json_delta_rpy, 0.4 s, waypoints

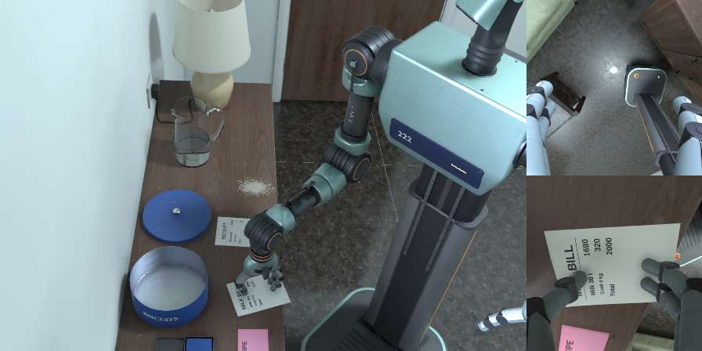R 402 -224 826, 0 0 -100, -89 45 0, 59, tips 0 -39 146, 12 37 147, -12 37 147. L 411 362 1284, 0 0 -100, 0 -100 0, 126, tips 0 75 145, 12 -74 147, -12 -74 147. Camera 1075 334 2149, -53 -45 -72, -69 72 6

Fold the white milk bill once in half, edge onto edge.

{"right": {"position": {"x": -0.1, "y": 0.3, "z": -10.6}, "rotation": {"roll": 0.0, "pitch": -0.1, "yaw": 0.0}, "thumb": {"thumb_x": 0.0, "thumb_y": 0.1, "thumb_z": 0.6}, "index": {"index_x": 0.0, "index_y": 0.3, "index_z": 0.0}, "middle": {"middle_x": 0.0, "middle_y": 0.1, "middle_z": 0.1}}, "left": {"position": {"x": -0.3, "y": 0.4, "z": -0.1}}}
